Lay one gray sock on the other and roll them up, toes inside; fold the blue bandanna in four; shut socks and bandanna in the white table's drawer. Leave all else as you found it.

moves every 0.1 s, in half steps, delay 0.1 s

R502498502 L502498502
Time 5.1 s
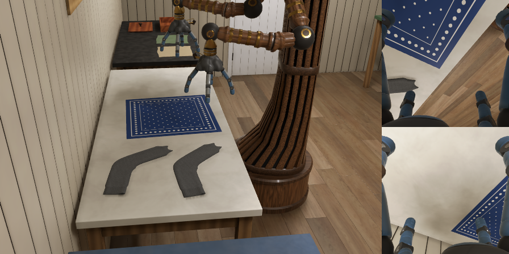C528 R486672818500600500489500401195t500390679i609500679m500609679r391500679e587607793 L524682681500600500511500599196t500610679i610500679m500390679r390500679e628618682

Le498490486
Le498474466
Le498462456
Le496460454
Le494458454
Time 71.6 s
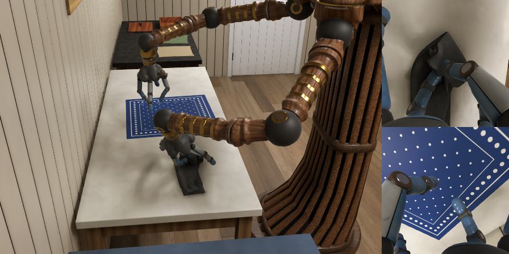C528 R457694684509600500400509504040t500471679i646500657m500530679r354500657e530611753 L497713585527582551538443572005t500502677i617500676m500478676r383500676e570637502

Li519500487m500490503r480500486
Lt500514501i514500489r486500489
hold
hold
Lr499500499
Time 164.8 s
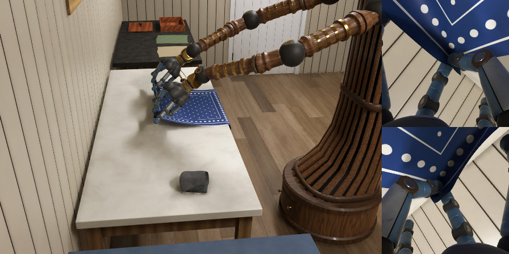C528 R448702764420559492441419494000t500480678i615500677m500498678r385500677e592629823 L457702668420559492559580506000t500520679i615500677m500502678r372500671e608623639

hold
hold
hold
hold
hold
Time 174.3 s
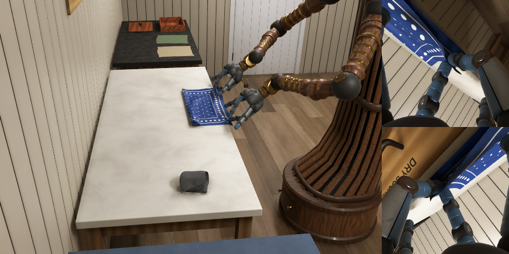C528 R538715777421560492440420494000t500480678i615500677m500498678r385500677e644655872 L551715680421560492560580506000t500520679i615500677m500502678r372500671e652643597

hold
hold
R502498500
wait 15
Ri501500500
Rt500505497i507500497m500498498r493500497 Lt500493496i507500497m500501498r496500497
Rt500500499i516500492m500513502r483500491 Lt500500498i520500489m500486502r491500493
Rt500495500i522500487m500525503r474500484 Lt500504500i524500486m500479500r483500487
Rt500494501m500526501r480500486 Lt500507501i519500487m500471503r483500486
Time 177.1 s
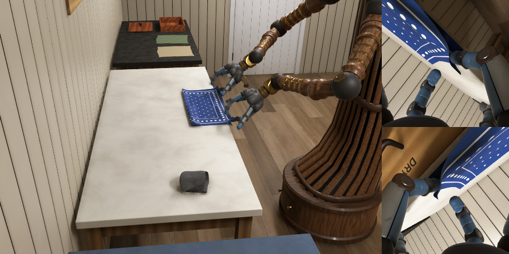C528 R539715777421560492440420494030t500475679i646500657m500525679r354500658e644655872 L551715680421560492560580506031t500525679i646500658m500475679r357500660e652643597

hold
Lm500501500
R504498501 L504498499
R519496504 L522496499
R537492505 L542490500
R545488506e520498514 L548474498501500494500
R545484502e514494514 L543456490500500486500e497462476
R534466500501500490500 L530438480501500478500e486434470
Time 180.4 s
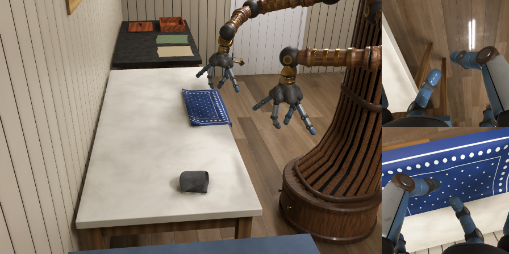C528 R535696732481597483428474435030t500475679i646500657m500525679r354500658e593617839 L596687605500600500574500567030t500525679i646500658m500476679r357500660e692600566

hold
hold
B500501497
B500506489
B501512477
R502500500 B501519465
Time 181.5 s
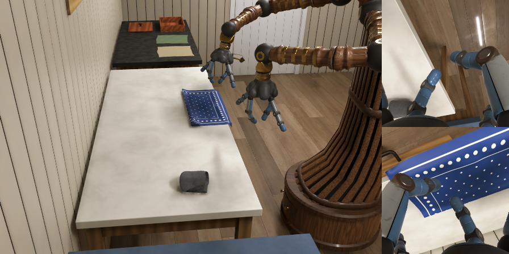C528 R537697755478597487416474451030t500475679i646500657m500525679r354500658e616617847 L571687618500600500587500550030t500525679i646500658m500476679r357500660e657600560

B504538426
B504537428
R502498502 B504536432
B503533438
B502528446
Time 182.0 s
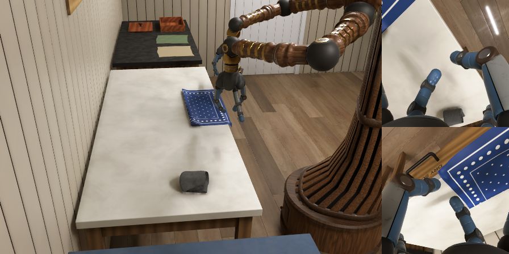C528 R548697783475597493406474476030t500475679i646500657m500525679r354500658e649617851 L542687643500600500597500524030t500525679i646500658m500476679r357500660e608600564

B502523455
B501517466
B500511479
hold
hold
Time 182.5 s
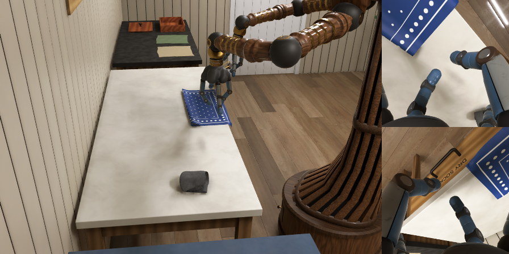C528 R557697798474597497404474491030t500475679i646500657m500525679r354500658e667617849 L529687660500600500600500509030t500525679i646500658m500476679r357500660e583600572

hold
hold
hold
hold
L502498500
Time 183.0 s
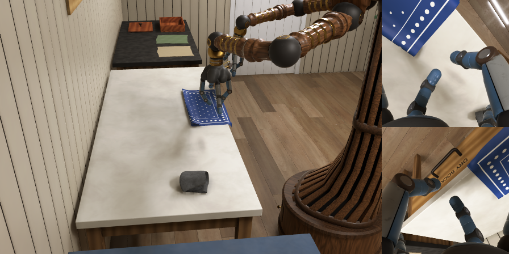C528 R557697798474597497404474491030t500475679i646500657m500525679r354500658e667617849 L529687660500600500600500509030t500525679i646500658m500476679r357500660e583600572

hold
hold
R517510504498500516500t500497500m500503500 L488506532t500502500m500497500
R529520504498500531500 L472514562t500505500m500495500
R535522507497500537500 L468514575m500495500
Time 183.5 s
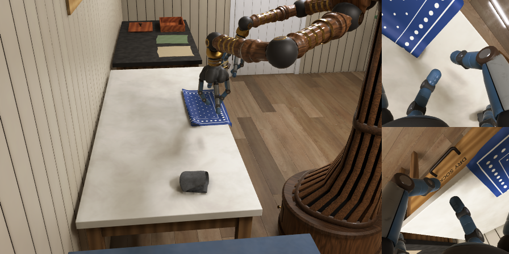C528 R559698798467594497406467491032t500474679i646500657m500526679r354500658e671619850 L527688664500600500600500509032t500526679i646500658m500474679r357500660e581601574

R535522505495500537500 L465514573e448510567
R535522503495500537500 L467516571
R533522502497500537500e604572494 L466514567
R529524502497500537500 L467514569
R525528503497500535500 L465514569
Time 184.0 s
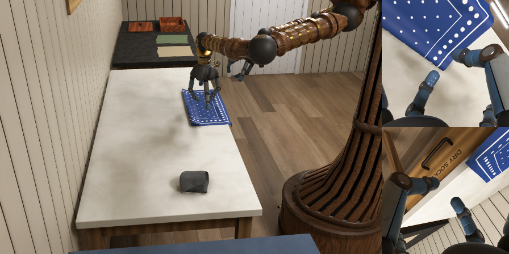C528 R566704799437577494423436493036t500472679i646500657m500528679r354500658e699638853 L517693684501600500600499509040t500530679i646500658m500470679r357500660e567605592

R519546504498500529500 L467516571
R511566505498500518500 L467516571e468510577
R497586504499500508500 L467516569e470508579
R484596504 L465516569500498502500e474512580
R482598502 L465516569e478510580
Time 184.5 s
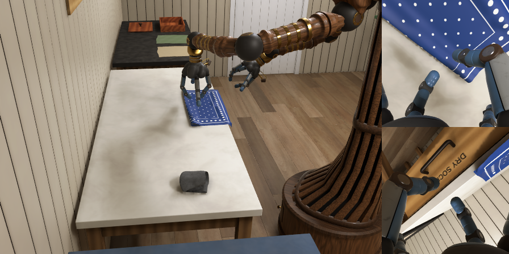C528 R567721800424564493436424494036t500472679i646500657m500528679r354500658e717656843 L507698704501600499600499509040t500530679i646500658m500470679r357500660e558608613

R482598504 L467514569
R482598504 L469514569
R484590502 L470514564
R492554503 L483508539
R500516502 L496500513
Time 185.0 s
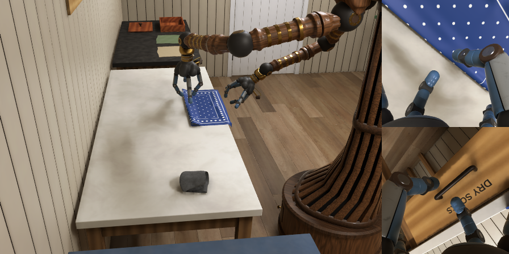C528 R562748801424564492436423494036t500472679i646500657m500528679r354500658e711667834 L497703723501600499600499510040t500530679i646500658m500470679r357500660e553612636

hold
hold
R500498500500500500500
R500500500
R490500499
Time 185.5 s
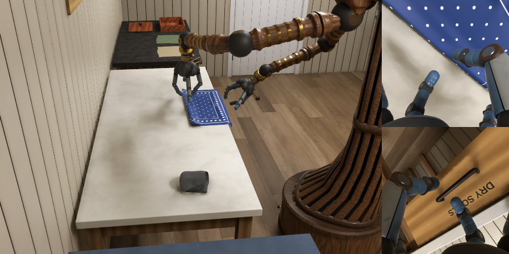C528 R562748801424564493436423494036t500472679i646500657m500528679r354500658e711668833 L497703723500600500600500510040t500530679i646500658m500470679r357500660e553612637

R469500498
R453500496e441492498
R449502495e437490494
R453504494
R459510495
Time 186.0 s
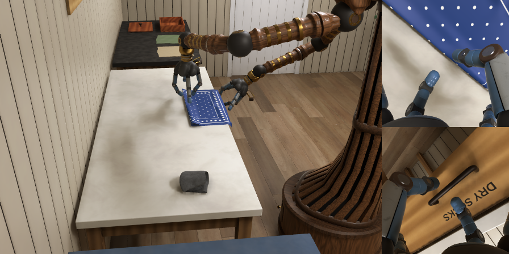C528 R551749800424564492436424494036t500472679i646500657m500528679r354500658e700667832 L497703723500600500600500510040t500530679i646500658m500470679r357500660e553612637

R463516497
R469522496
R479518497
hold
hold
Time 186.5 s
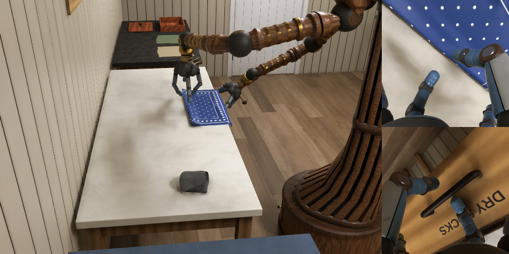C528 R542754800424564492436424494036t500472679i646500657m500528679r354500658e689667827 L497703723500600500600500510040t500530679i646500658m500470679r357500660e553612637

R502498500 L504496499
hold
hold
Rt500505500m500495500
hold
Rt500505500m500495500
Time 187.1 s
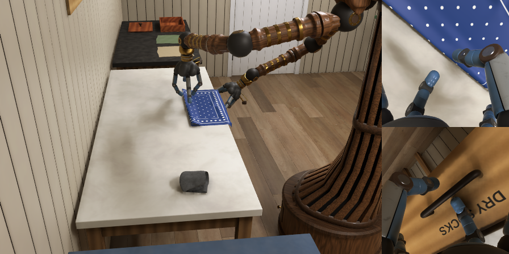C528 R542754800424564493436423494033t500474679i646500657m500527679r354500658e689667827 L497703723500600500600500510040t500530679i646500658m500470679r357500660e553612637

Rt500505500m500494500
Rt500505500m500495500
Rt500505500m500494499
Rt500505500m500494499
Rt500505500m500495500
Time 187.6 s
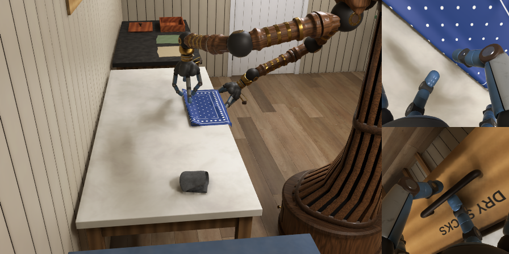C528 R542754800424564493436423494016t500482679i646500657m500518679r354500658e689667827 L497703723500600500600500510040t500530679i646500658m500470679r357500660e553612637

Rt500505500m500495500
Rt500507496i498500502m500490494r502500502
Rt500501500i499500500m500498500r500500499
Rt500505497i497500503m500493496r503500502
Rt500510494i493500506m500485491r507500505
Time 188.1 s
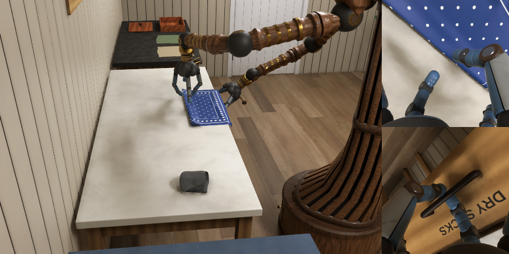C528 R541754800424564493436423494003t500489678i645500658m500511677r355500659e689667827 L497703723500600500600500510040t500530679i646500658m500470679r357500660e553612637

Rt500515490i492500506m500478485r507500506
Rt500513492i492500506m500480487r508500506
Ri492500506m500482488r508500506
Rt500511494i492500505m500485490r508500505
Rt500510494i492500505m500487491r508500505
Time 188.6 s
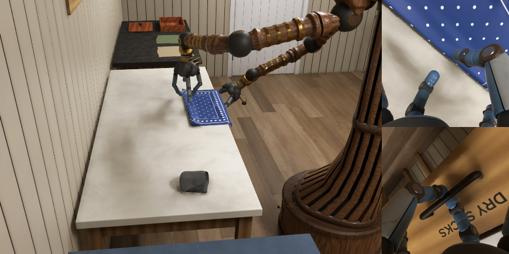C528 R541755799424564493436424494000t500492676i635500666m500506675r365500666e689667827 L497703723500600500600500510040t500530679i646500658m500470679r357500660e553612637

Rt500509494i492500505m500488492r508500505
R523494503t500507496i492500505m500491495r508500505
R555494505500500498500t500506496i491500505m500492495r508500504
R578492508501500496500t500506497i494500503m500492495r508500504
R586494509501500494500t500505497i496500502m500493496r507500503
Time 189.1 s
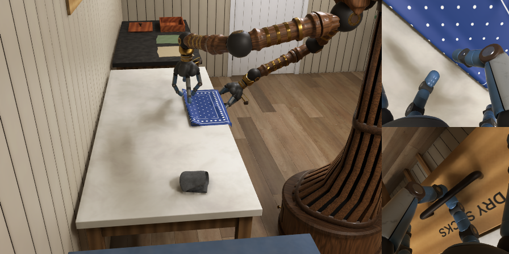C528 R546754800424565493435424494000t500491677i622500675m500508676r378500674e694668828 L496703723500600500600500510040t500530679i646500658m500470679r357500660e553612637

R590496508499500494500t500505497i497500501m500495497e564486530
R596496509499498494500t500504498m500496498
R600496511499498494500t500503498m500497498
R600496511499500494500t500502499i502500499m500498499r497500499
R600496511501500494500t500501499i506500497m500498498r493500497
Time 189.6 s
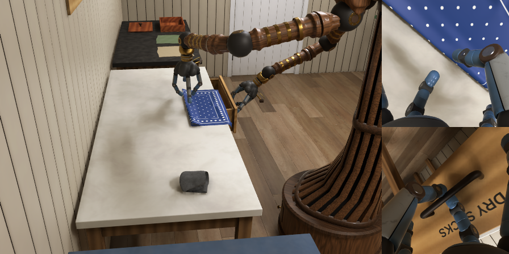C528 R571754802428569493432427493000t500490678i616500677m500510678r384500676e716667834 L497703723500600500600500510040t500530679i646500658m500470679r357500660e553612637

R600496509501498494500i510500495m500497498r490500495
R600498509499498492500t500501500i511500494m500496498r489500494
R600500509499500492500i509500494m500491495r491500495
R600500509501500494500t500502499i502500499m500486493r498500499
R600500511501500494500i498500502m500489494r503500502
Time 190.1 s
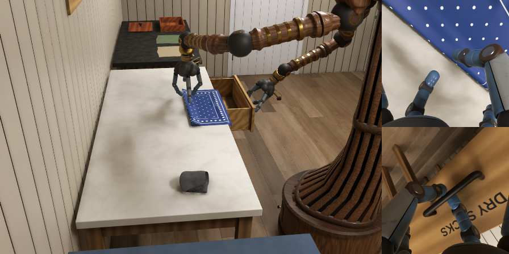C528 R599754805432573494428431493007t500490678i628500670m500517681r371500670e739662837 L497703723500600500600500510040t500530679i646500658m500470679r357500660e553612637

R600500511499498492500t500501499i498500502m500491495r502500502
R600500509499498492500i501500499m500492496r499500499e559452518
R578502508i503500497r496500497e544464512
R537500503i503500498m500489494r497500498
R508500501500500498500t500502499i499500501r501500501
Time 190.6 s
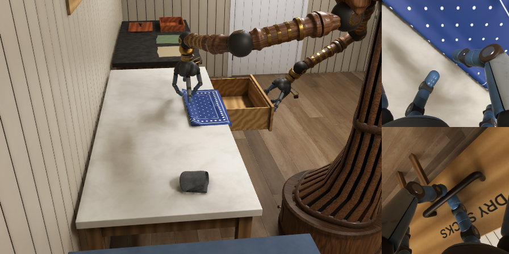C528 R624754808435576494424435493006t500490677i629500670m500516681r371500670e759652839 L497703723500600500600500510040t500530679i646500658m500470679r357500660e553612637

Rt500503498i496500503r504500503
Rt500504498i493500504m500489495r507500504
Rt500502499i498500501m500495498r502500501
Rt500499500i504500498m500501500r496500498
Rt500498500i505500497r495500497
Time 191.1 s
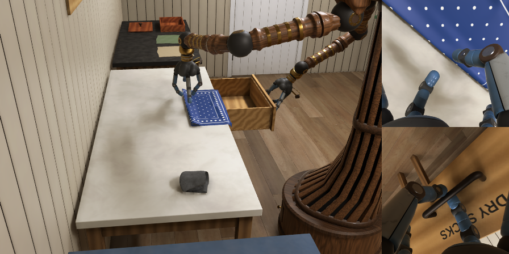C528 R625754808436577494424436493003t500491677i625500673m500514680r375500673e759652839 L497703723500600500600500510040t500530679i646500658m500470679r357500660e553612637

Rt500498500m500502499
R500498498t500497500m500502499
Rt500497501m500503500
Rt500491501i507500495m500507500r493500495
Rt500486501i511500492m500511500r489500492
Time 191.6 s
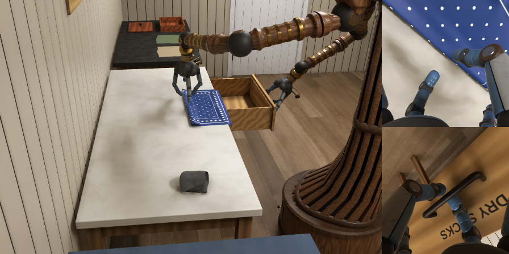C528 R625754808436577494424436493011t500487677i630500670m500518679r370500670e759652840 L497702723500600500600500510040t500530679i646500658m500470679r357500660e553612637

Rt500488501i512500491r488500491
Ri509500493m500505500r491500493
Ri506500495r494500495
Rt500499500m500502500
hold
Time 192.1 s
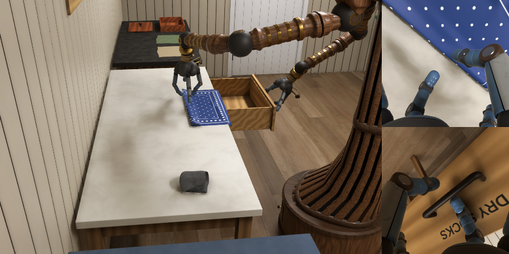C528 R625754808436577494424436493033t500473679i644500659m500526679r356500659e759652839 L497702723500600500600500510040t500530679i646500658m500470679r357500660e553612637

Rm500503500
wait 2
R508484499500500498500m500504501
R524462501501500494500m500504502
R532446500502500488500m500501501
R527438494502500484500m500499500
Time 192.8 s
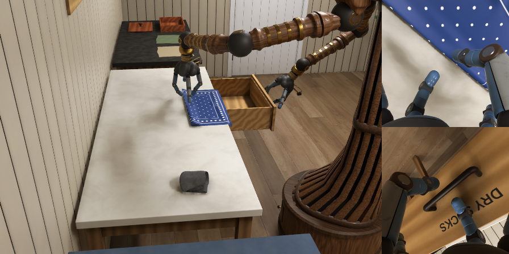C528 R629749808438579494422438493038t500472679i645500658m500530679r355500658e760648841 L497703723500600500600500510040t500530679i646500658m500470679r357500660e553612637

R512432486501500478500
R497426478502500469500
R488424469503500463500m500499500
R483424466505498461500
R476428459503498465500e354448541
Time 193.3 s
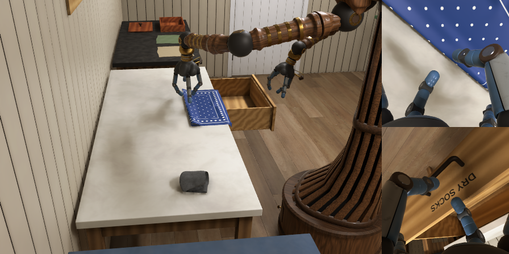C528 R631730803461592496408461492036t500472679i645500658m500528679r355500658e746633855 L497703723500600500600500510040t500530679i646500658m500470679r357500660e553612637

R467438448503500473500e360468523
R453456438502500486500e375498502
R438474429500500498500
R430484425499500506500
R427488423499500510500
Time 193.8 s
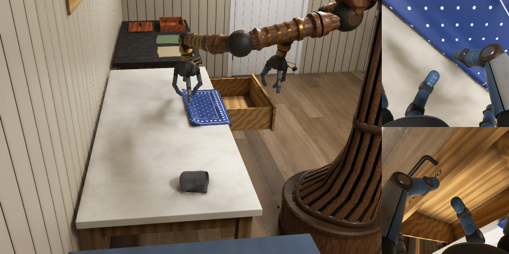C528 R618717787475597497404475491036t500472679i645500658m500528679r355500658e713628859 L497703723500600500600500510040t500530679i646500658m500470679r357500660e553612637

R430488425499500510500e409532468
R430488425499500510500
R430486425499498510500
R431486424499498510500
R430488425500500512500e419526452
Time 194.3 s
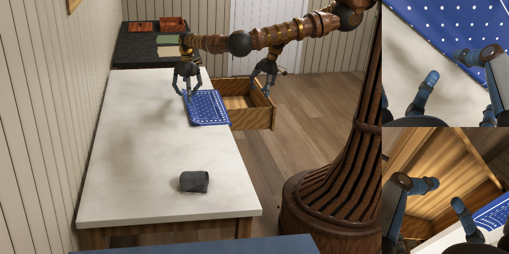C528 R597714766467594497406467491036t500472679i645500658m500528679r355500658e688638850 L497703723500600500600500510040t500530679i646500658m500470679r357500660e553612637

R430490425500500512500e421520450
R430492427498500514500e433522448
R433496432496500519500e449526450
R436504440497500527500e470534456
R436512446497500535500e489542459
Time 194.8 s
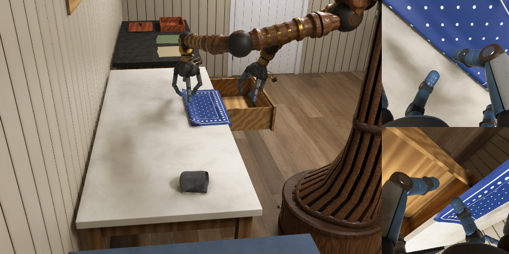C528 R576712745455589496411455492036t500472679i645500658m500528679r355500658e668644835 L497703723500600500600500510040t500530679i646500658m500470679r357500660e553612637

R437516450497500537500e499548460
R439518450497500537500e502552457
R442520455497498537500e506552457
R447524469496498533500e513548462
R453528480496500529500e516542468
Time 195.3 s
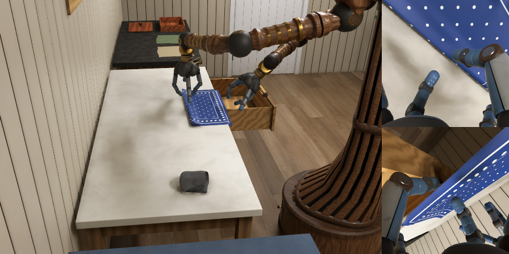C528 R557717731430571493429430493036t500472679i645500658m500528679r355500658e665657823 L497703723500600500600500510040t500530679i646500658m500470679r357500660e553612637

R459530491497500525500
R464526499498500516500
R464514499
R467496498
R478480501
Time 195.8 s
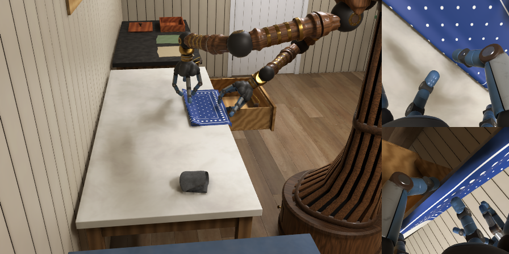C528 R545723729421561493440420495036t500472679i645500658m500528679r355500658e666665815 L497703723500600500600500510040t500530679i646500658m500470679r357500660e553612637

R490470501
R494464503e485480510
R498470502
hold
hold
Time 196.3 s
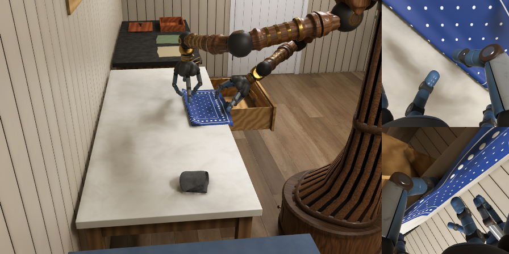C528 R542716729421560492440420495036t500472679i645500658m500528679r355500658e662661815 L497703723500600500600500510040t500530679i646500658m500470679r357500660e553612637

R502498500
hold
hold
hold
R502498502
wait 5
Rt500503500m500497500 L504518499
